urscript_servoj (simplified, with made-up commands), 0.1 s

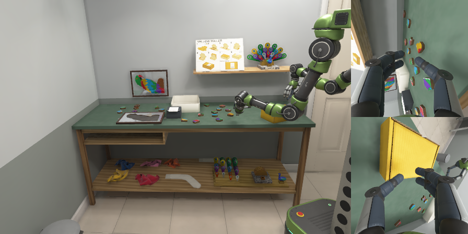R joints -5 34 77 -2 -108 -105, 636 -95 154, -18 58 -80, -29 74 61, 24, tips 0 -21 145, 12 20 147, -12 20 147. L joints 25 13 89 23 -79 -48, 676 346 112, 88 -36 -31, -29 12 -95, 22, tips 0 20 146, 12 -19 147, -12 -19 147. Torso joints 636. Base. Camera -906 1355 703, 90 -29 -33, -32 -95 -4
right: servoj([-0.0848, 0.5939, 1.3440, -0.0390, -1.8898, -1.8410])
right: rq_move(206)
right: set_thumb([0.000, -0.021, 0.145])
right: set_index([0.012, 0.020, 0.147])
right: set_middle([-0.012, 0.020, 0.147])
left: servoj([0.4411, 0.2189, 1.5490, 0.4091, -1.3871, -0.8312])
left: rq_move(211)
left: set_thumb([0.000, 0.020, 0.146])
left: set_index([0.012, -0.019, 0.147])
left: set_middle([-0.012, -0.019, 0.147])
set_torso([0.636])
set_base([0.000, 0.000, 0.0000])

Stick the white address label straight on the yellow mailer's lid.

right: servoj([-0.0858, 0.5943, 1.3431, -0.0398, -1.8889, -1.8412])
right: rq_move(207)
left: servoj([0.4415, 0.2199, 1.5470, 0.4096, -1.3865, -0.8319])
set_base([0.001, 0.001, 0.0001])
